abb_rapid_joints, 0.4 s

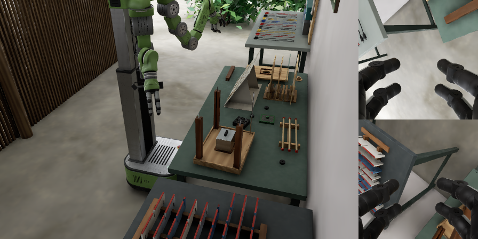R joints 62 -12 74 68 141 117 -39, 329 -663 355, 27 -51 -82, -39 72 -57, 46, tips 18 -31 147, 18 31 147, -18 31 147, -18 -31 147. L joints 62 28 0 120 121 147 120, 327 667 353, 27 50 -82, -39 -73 -57, 46, tips 19 31 147, 18 -31 147, -18 -31 147, -18 31 147. Torso joints 739. Base. Camera 863 -1771 1085, -30 79 -54, 94 33 -4
T_ROB_R: MoveAbsJ [62.0,-12.3,73.7,68.4,140.9,116.6,-39.1], vmax, fine, tool0;
T_ROB_R: g_MoveTo 46.2;
T_ROB_R: Set_thumb [18.1,-31.2,146.6];
T_ROB_R: Set_index [18.4,31.1,146.7];
T_ROB_R: Set_middle [-18.4,30.8,146.8];
T_ROB_R: Set_ring [-18.4,-30.8,146.8];
T_ROB_L: MoveAbsJ [62.2,28.0,-0.4,119.7,120.7,147.1,120.4], vmax, fine, tool0;
T_ROB_L: g_MoveTo 45.6;
T_ROB_L: Set_thumb [18.8,30.9,147.0];
T_ROB_L: Set_index [18.4,-30.7,146.6];
T_ROB_L: Set_middle [-18.4,-30.9,146.6];
T_ROB_L: Set_ring [-18.4,30.9,146.7];
Set_torso [738.8];
Set_base [0.0,0.0,0.0];

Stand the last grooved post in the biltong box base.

T_ROB_R: MoveAbsJ [61.2,-13.1,74.3,69.1,140.0,117.0,-38.9], vmax, fine, tool0;
T_ROB_R: g_MoveTo 46.1;
T_ROB_R: Set_thumb [18.1,-31.4,146.7];
T_ROB_R: Set_index [18.4,31.0,147.1];
T_ROB_R: Set_middle [-18.4,31.1,146.8];
T_ROB_R: Set_ring [-18.4,-31.1,147.0];
T_ROB_L: MoveAbsJ [62.3,28.7,-1.2,118.6,122.1,145.3,121.8], vmax, fine, tool0;
T_ROB_L: g_MoveTo 46.3;
T_ROB_L: Set_thumb [18.8,31.0,147.0];
T_ROB_L: Set_index [18.4,-31.3,146.9];
T_ROB_L: Set_middle [-18.4,-31.1,146.7];
T_ROB_L: Set_ring [-18.4,31.2,146.8];
Set_base [41.5,44.2,0.0];
